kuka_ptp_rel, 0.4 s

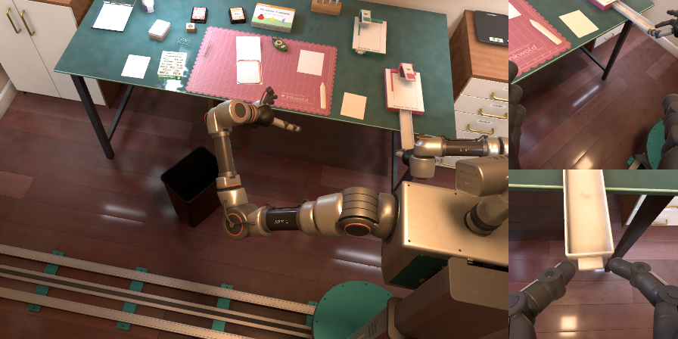R joints 76 12 -102 101 -153 88 4, 570 -10 781, 73 -7 -68, 3 -99 13, 31, tips 0 -25 145, 23 98 133, 0 23 146, -23 98 133. L joints -2 50 39 95 -80 93 -138, 466 496 999, 54 -65 -53, -72 -69 11, 126, tips 0 76 145, 23 -74 147, 0 -74 147, -23 -74 147. Torso joints 637. Base. Camera -464 487 2140, 52 5 -85, 18 -98 5

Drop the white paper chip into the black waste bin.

R: PTP_REL {A1 1.19, A2 0.33, A3 0.85, A4 1.17, A5 1.28, A6 0.93, A7 -0.46}
R: GRIP(31.1)
L: PTP_REL {A1 -0.03, A2 -0.01, A3 0.05, A4 0.05, A5 0.00, A6 0.01, A7 0.02}
